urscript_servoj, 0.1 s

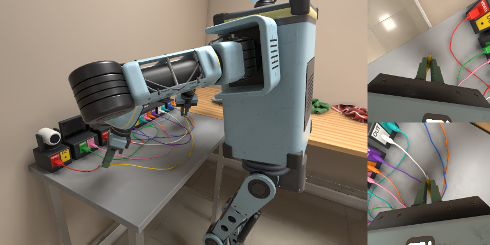R joints 88 30 -106 111 52 -90 132, 421 -165 884, 30 -29 -91, -68 -73 1, 11. L joints 86 70 -108 123 43 -77 116, 375 401 883, 27 33 -91, 77 -64 0, 11. Torso joints 505. Base. Camera -187 811 1320, 49 -78 -39, -84 -54 4
servoj([1.5275, 0.5229, -1.8556, 1.9384, 0.9063, -1.5656, 2.2954]) # right
rq_move(228) # right
servoj([1.4961, 1.2235, -1.8792, 2.1424, 0.7469, -1.3360, 2.0291]) # left
rq_move(229) # left
set_torso([0.505])
set_base([0.000, 0.000, 0.0000])

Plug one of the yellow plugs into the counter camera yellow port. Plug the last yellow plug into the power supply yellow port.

servoj([1.5476, 0.4096, -1.8550, 1.8253, 0.9062, -1.4884, 2.1400]) # right
rq_move(254) # right
servoj([1.5298, 1.2120, -1.8799, 2.0485, 0.7715, -1.2172, 1.8014]) # left
rq_move(255) # left
